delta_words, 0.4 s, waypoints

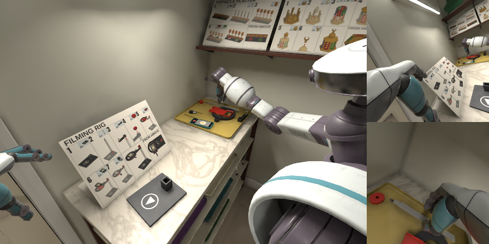R 270 575 1234, 0 100 0, 57 0 82, 29, tips 21 33 153, 34 83 154, 9 82 154. L -387 363 305, 13 87 47, 10 46 -88, 119, tips 21 14 152, 30 -130 154, 6 -130 154. Base. Camera 1524, -1 53 85, 100 3 0

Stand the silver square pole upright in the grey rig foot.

R left 13 down 42 away 10 cw 1 open 1t500500500i500499500m500500500 L away 1t500500500i500500500m500500500 B500500500
